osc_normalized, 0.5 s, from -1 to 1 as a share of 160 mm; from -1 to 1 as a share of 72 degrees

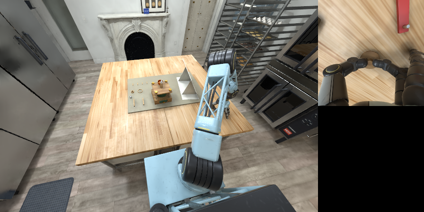R 528 -546 913, 1 0 -100, -76 -65 -1, 11, tips 0 -21 157, 30 109 169, 0 14 159, -30 111 168. Base. Camera 15 186 1792, 62 -14 -77, -22 -98 0

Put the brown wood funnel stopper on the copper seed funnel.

[0.002, 0.000, 0.123, 0.000, 0.000, 0.000, 1.00, 0.000, 0.000, 0.000, 0.000, -0.041, 0.025, 0.000, -0.008, 0.000, 0.000, -0.053, 0.032, 0.000, 0.000, 0.000]
